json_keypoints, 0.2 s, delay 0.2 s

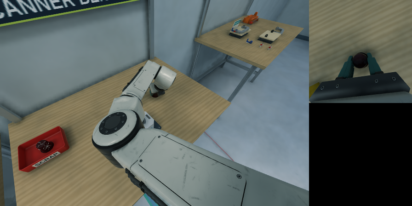R 966 -70 874, 51 -3 -86, -7 -100 0, 41. Base. Head -26 51. Camera 511 161 1394, 57 -28 -78, -45 -90 0
{"arm": {"points": [904.8, -66.0, 977.7, 967.7, -39.7, 874.4, 963.4, -100.4, 874.2]}, "base": [0.0, 0.0, 0.000], "head": [-0.462, 0.887]}

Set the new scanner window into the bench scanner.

{"arm": {"points": [904.3, -65.5, 987.2, 966.8, -44.6, 883.8, 963.3, -94.4, 883.7]}, "head": [-0.463, 0.886]}
